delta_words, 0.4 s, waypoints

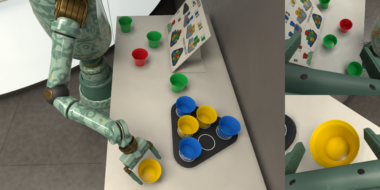R 18 816 198, 55 71 -43, -62 -1 -79, 110. L 36 455 1152, 11 65 -76, -99 11 -4, 110. Base. Camera 899, -1 83 55, 100 1 0

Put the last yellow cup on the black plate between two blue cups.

R right 5 down 8 near 4 tipaway 0 L right 0 B500500500
